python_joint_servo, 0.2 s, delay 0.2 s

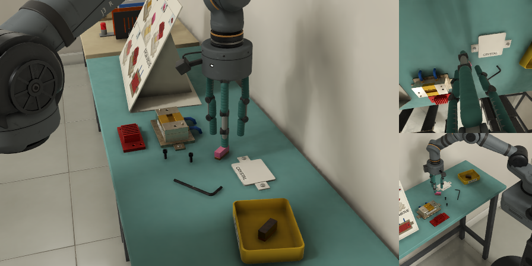R joints 9 -47 59 69 -17 62 -15, 583 266 55, 0 0 -100, 59 -81 0, 53. Torso joints 849. Base. Camera 297 -572 550, 23 84 -49, 96 -27 -2
arm.servo_j([0.150, -0.817, 1.027, 1.199, -0.290, 1.078, -0.257])
arm.gripper.move(0.053)
torso.move(0.849)
base.move(0.000, 0.000, 0.000)

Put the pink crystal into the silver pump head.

arm.servo_j([0.179, -0.852, 1.068, 1.233, -0.265, 0.990, -0.307])
arm.gripper.move(0.040)
